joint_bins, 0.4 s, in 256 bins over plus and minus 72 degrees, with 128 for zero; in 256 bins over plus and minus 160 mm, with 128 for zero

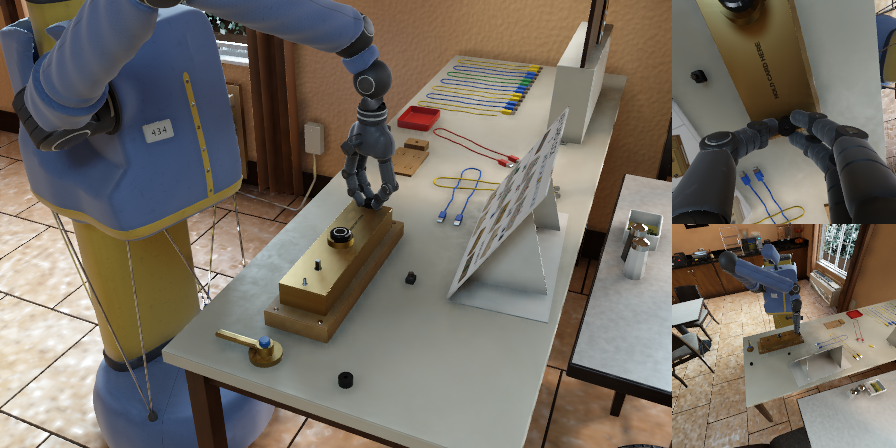R joints 129 3 -113 111 -57 30 23, 594 168 107, 0 0 -100, -100 9 -1, 13, tips 0 -18 177, 15 17 178, -15 17 178. Torso joints 486. Base. Camera 1393 -814 816, -58 63 -52, 74 67 -1

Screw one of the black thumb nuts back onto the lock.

122 130 135 127 118 125 199 0 128 128 128 128 128 128 128 128 128 128 128 128 128
